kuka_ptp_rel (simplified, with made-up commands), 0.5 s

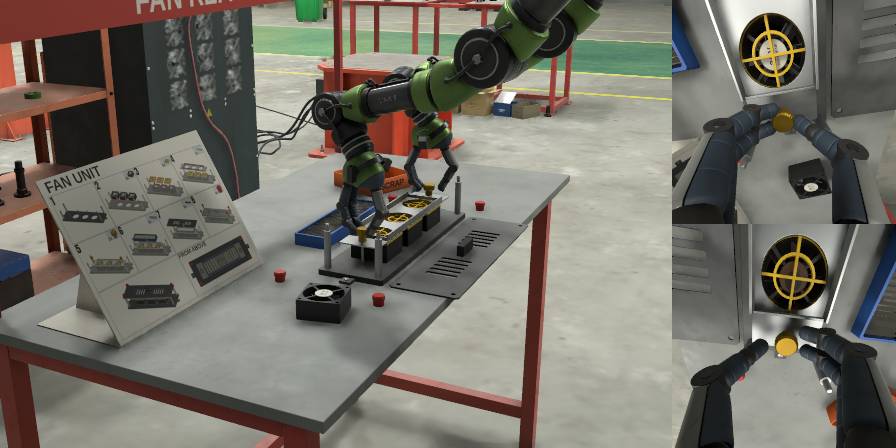R joints -6 35 40 -5 -114 -6, 580 -173 89, 1 0 -100, 98 22 1, 34, tips 0 -26 145, 12 25 146, -12 25 146. L joints -7 35 40 -6 -114 -8, 581 171 89, 1 0 -100, -97 26 -1, 15, tips 0 17 144, 12 -14 145, -12 -15 145. Torso joints 836. Base. Camera -131 1616 647, 45 -83 -32, -88 -47 -1

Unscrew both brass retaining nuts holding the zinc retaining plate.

R: PTP_REL {A1 5.88, A2 -7.98, A3 13.50, A4 29.22, A5 9.86, A6 49.82}
R: GRIP(33.9)
L: PTP_REL {A1 6.03, A2 -7.56, A3 12.86, A4 30.05, A5 9.71, A6 50.60}
L: GRIP(0.3)
L: SET_index({index_x 0.0, index_y 0.7, index_z -1.4})
